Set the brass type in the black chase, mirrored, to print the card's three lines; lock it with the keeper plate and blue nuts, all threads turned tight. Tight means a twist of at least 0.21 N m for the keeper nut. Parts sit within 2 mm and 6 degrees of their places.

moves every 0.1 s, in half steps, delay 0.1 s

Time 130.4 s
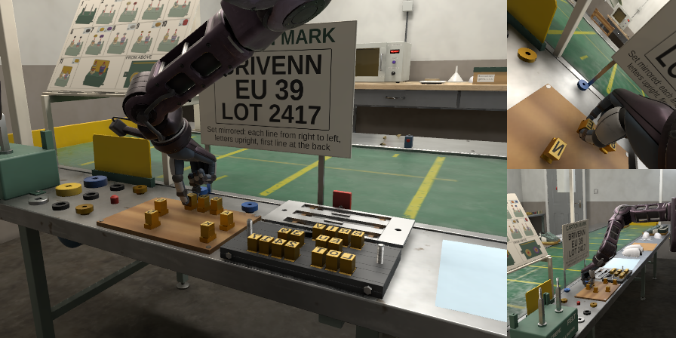C514 R470555422501600499550501586006t513525605i513552606m505536562r492534556l482533550e508477370

Rt500507498i501492497m500500498r500500498l500500498
Rm500500497l501500498
Rt501510498i502491498r500500497
R498496500i501492498m500500497l501500498
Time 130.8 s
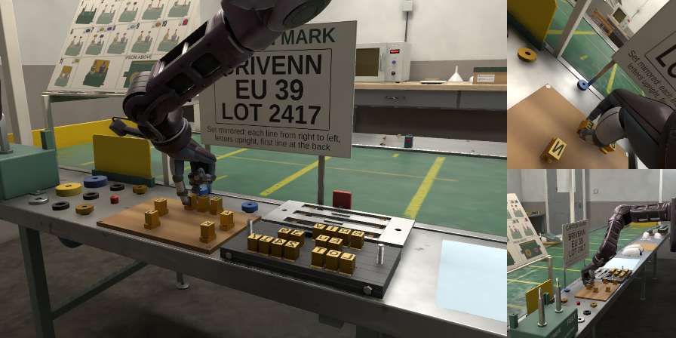C514 R470555422501600499550501586005t512526605i513550605m505537560r492534554l482533549e508477370

R498486500t501509498m500500497r500500498l500500498
R500472500
R500458498i502491497m500500497r500500498l500500498
R502452496
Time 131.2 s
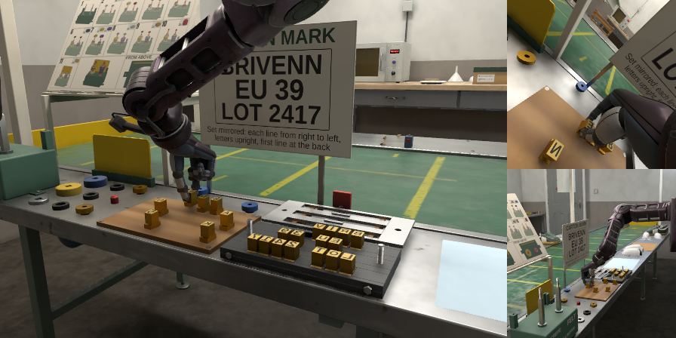C514 R471551422501600499550501586005t513526605i513550606m505537557r492534552l482533547e509473370

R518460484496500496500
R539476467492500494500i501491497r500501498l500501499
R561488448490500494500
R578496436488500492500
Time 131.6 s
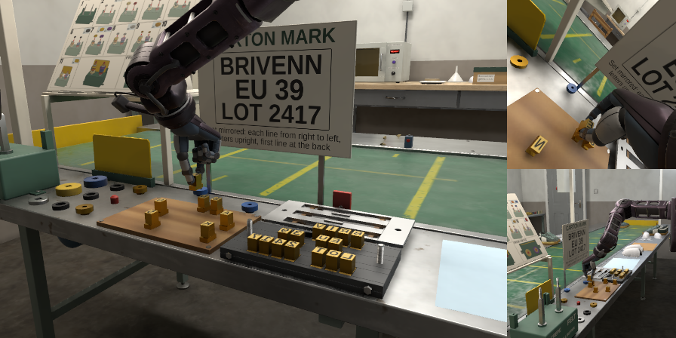C514 R476545418503600495550502586005t513526605i514550606m505537555r492534550l482534545e515467365

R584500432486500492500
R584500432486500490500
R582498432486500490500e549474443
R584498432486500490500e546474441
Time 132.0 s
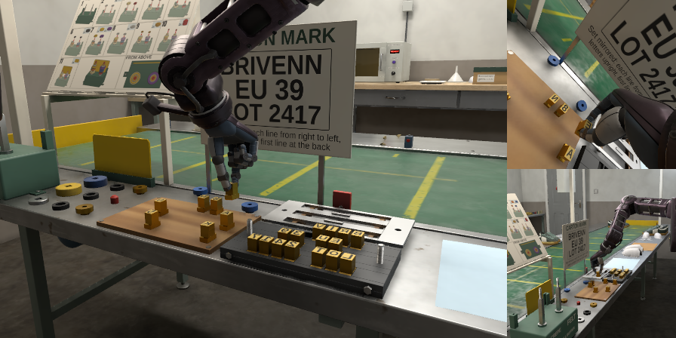C514 R494545404509599487550507586000t513532604i514544604m505537555r492535549l482534545e527463354

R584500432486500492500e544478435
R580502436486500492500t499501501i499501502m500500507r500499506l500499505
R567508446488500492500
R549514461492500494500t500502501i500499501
